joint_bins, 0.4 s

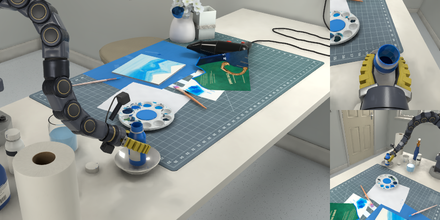R joints 109 19 -29 26 -48 -24 -156, 194 -425 68, 80 -23 -56, -27 -96 1, 42. Camera -512 -1106 715, 67 56 -49, 65 -76 1

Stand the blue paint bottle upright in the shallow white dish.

130 129 128 127 128 129 126 92
